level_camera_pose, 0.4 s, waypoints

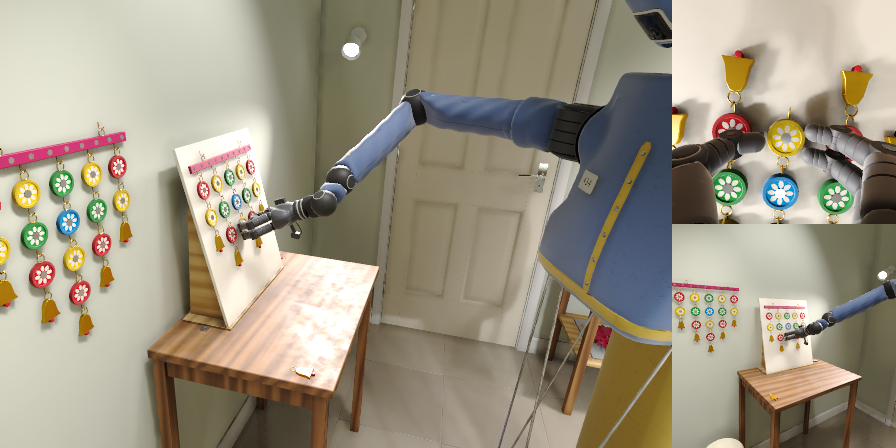R -249 487 1261, -90 38 22, -22 5 -97, 43, tips 0 -33 159, 15 33 161, -15 33 161. Base. Camera 720, 2 35 94, 100 -6 0
R438622565410538522478505403043t500500500i500500500m500500500 B500500500

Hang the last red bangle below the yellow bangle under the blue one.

R448620565410538522478504403048t500498500i500501499m500501499
